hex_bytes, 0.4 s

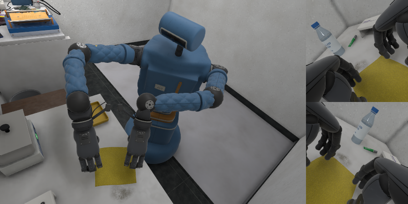R -107 600 277, 11 99 -1, 28 -3 -96, 33, tips 17 22 124, 26 71 125, 6 72 125, -15 72 121. L 13 599 294, -10 99 -3, 0 3 100, 32, tips 17 -23 124, 26 -71 125, 6 -71 125, -15 -71 121. Camera 1504, 12 70 70, 99 -17 0

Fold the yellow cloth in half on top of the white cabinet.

8178047FC8008007FFA878008008008008008008008008008008008007E680C7E78008007FFA8E800800800800800800800800800800800800
